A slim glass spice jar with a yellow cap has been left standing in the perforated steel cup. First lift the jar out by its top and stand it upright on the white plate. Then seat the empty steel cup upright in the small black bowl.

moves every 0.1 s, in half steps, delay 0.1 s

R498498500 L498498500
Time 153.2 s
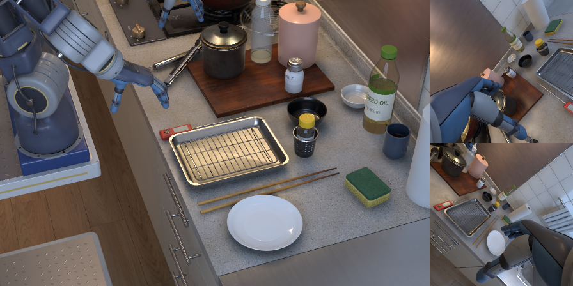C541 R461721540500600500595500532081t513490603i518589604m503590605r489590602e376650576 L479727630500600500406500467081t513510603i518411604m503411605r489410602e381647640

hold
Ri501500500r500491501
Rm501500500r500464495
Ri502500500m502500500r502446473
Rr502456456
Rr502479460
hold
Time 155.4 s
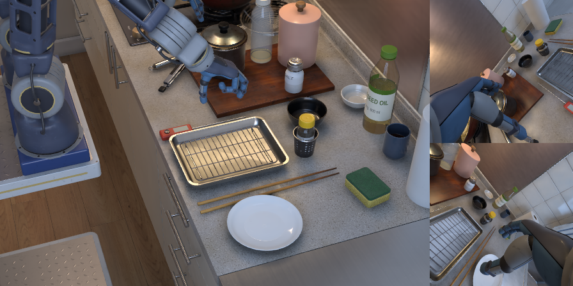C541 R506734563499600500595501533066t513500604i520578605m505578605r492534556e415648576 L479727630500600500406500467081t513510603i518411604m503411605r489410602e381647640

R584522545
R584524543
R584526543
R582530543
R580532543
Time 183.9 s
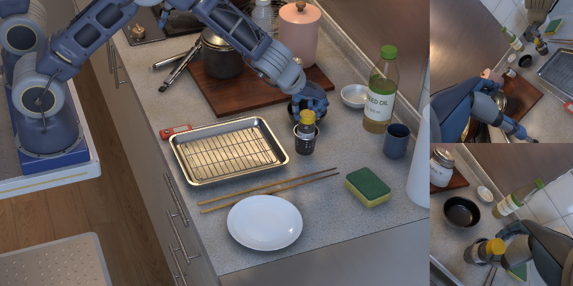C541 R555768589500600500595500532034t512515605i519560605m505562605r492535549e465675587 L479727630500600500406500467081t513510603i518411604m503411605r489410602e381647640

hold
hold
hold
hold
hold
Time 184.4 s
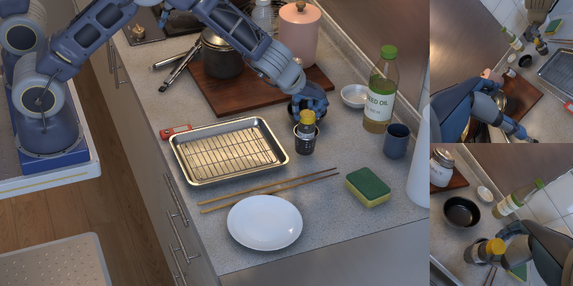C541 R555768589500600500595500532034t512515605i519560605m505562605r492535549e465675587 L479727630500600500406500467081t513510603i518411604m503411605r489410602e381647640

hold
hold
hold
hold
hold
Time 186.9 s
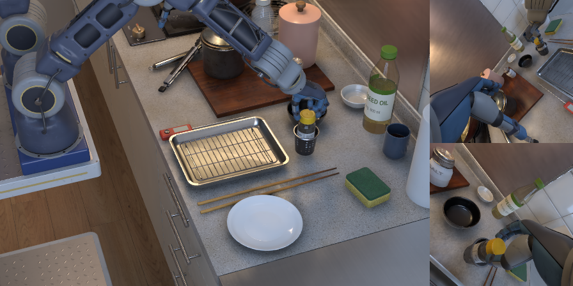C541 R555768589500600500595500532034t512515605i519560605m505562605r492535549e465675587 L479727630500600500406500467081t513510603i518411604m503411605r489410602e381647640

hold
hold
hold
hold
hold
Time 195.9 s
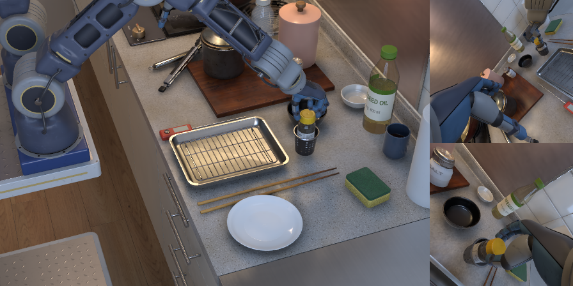C541 R555768589500600500595500532034t512515605i519560605m505562605r492535549e465675587 L479727630500600500406500467081t513510603i518411604m503411605r489410602e381647640

hold
hold
hold
hold
hold
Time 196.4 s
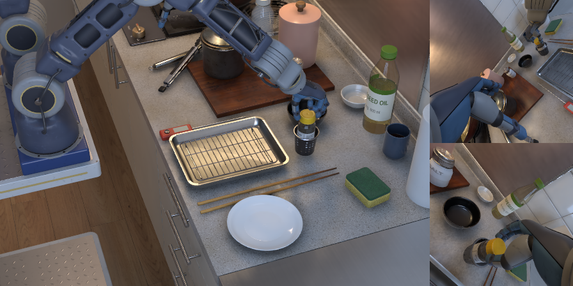C541 R555768589500600500595500532034t512515605i519560605m505562605r492535549e465675587 L479727630500600500406500467081t513510603i518411604m503411605r489410602e381647640

hold
hold
hold
hold
hold
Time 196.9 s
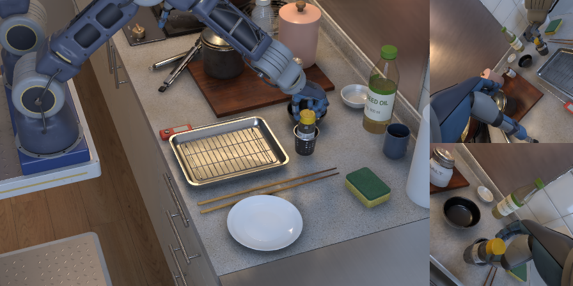C541 R555768589500600500595500532034t512515605i519560605m505562605r492535549e465675587 L479727630500600500406500467081t513510603i518411604m503411605r489410602e381647640

hold
hold
hold
hold
hold
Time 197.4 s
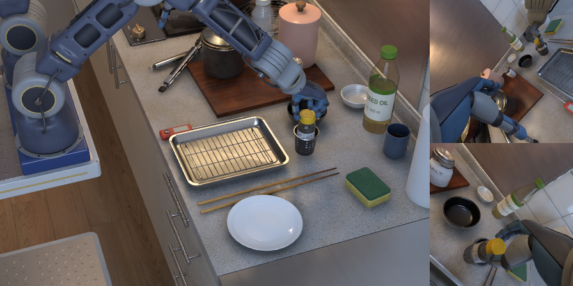C541 R555768589500600500595500532034t512515605i519560605m505562605r492535549e465675587 L479727630500600500406500467081t513510603i518411604m503411605r489410602e381647640

hold
hold
hold
hold
hold
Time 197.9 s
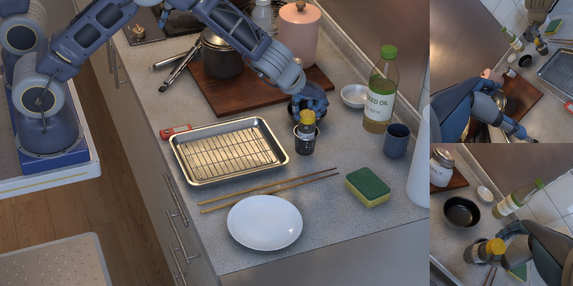C541 R555768589500600500595500532034t512515605i519560605m505562605r492535549e465675587 L479727630500600500406500467081t513510603i518411604m503411605r489410602e381647640

hold
hold
hold
hold
hold
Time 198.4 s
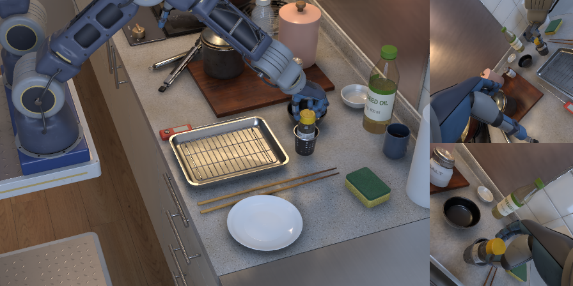C541 R555768589500600500595500532034t512515605i519560605m505562605r492535549e465675587 L479727630500600500406500467081t513510603i518411604m503411605r489410602e381647640

hold
hold
hold
hold
hold
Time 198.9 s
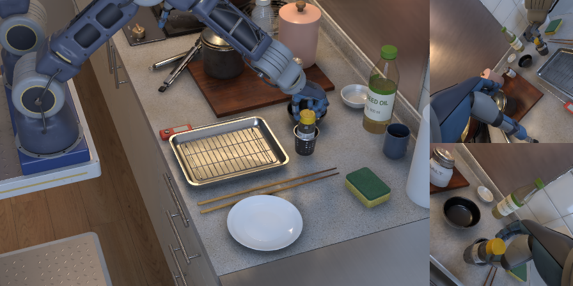C541 R555768589500600500595500532034t512515605i519560605m505562605r492535549e465675587 L479727630500600500406500467081t513510603i518411604m503411605r489410602e381647640

hold
hold
hold
hold
hold
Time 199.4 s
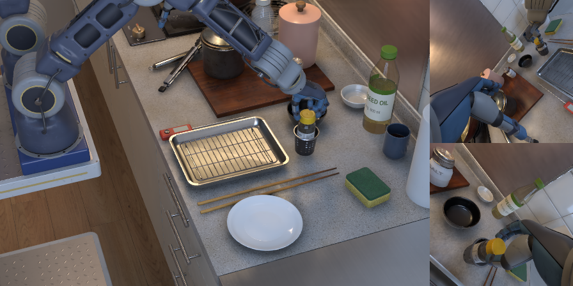C541 R555768589500600500595500532034t512515605i519560605m505562605r492535549e465675587 L479727630500600500406500467081t513510603i518411604m503411605r489410602e381647640

hold
hold
hold
hold
hold
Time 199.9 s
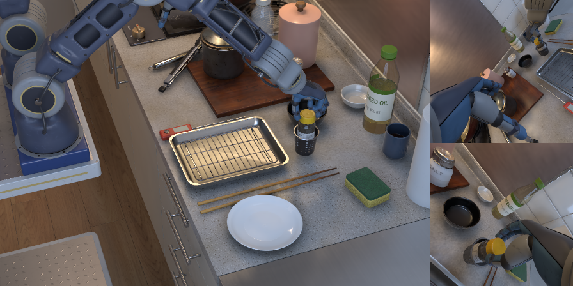C541 R555768589500600500595500532034t512515605i519560605m505562605r492535549e465675587 L479727630500600500406500467081t513510603i518411604m503411605r489410602e381647640

hold
hold
hold
hold
hold
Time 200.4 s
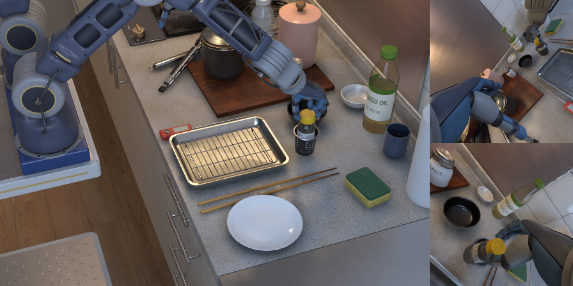C541 R555768589500600500595500532034t512515605i519560605m505562605r492535549e465675587 L479727630500600500406500467081t513510603i518411604m503411605r489410602e381647640

hold
hold
hold
hold
hold
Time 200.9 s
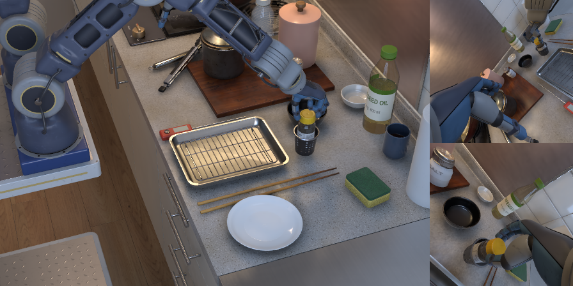C541 R555768589500600500595500532034t512515605i519560605m505562605r492535549e465675587 L479727630500600500406500467081t513510603i518411604m503411605r489410602e381647640

hold
hold
hold
hold
hold
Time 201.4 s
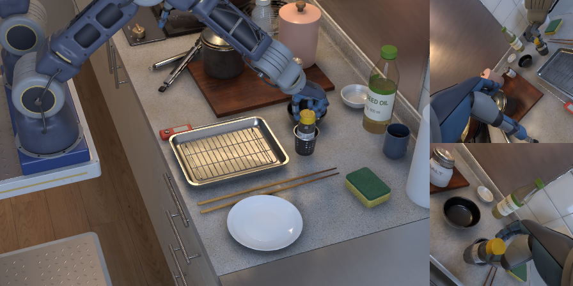C541 R555768589500600500595500532034t512515605i519560605m505562605r492535549e465675587 L479727630500600500406500467081t513510603i518411604m503411605r489410602e381647640

hold
hold
hold
hold
hold
